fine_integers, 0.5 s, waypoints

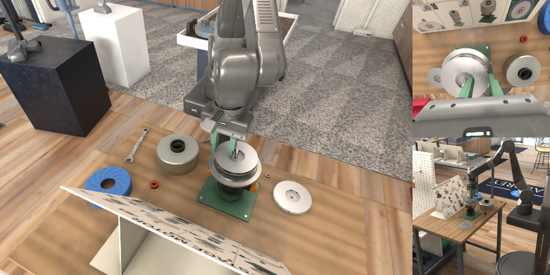R 480 169 174, -1 0 -100, 1 -100 0, 33. Base. Camera 884 291 614, -67 -28 -69, -42 91 4
47974,16869,17389,31376,133,-83,3335,0,0,0

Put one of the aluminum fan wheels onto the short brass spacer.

47968,16786,16502,31386,134,-78,4835,-1,18,0
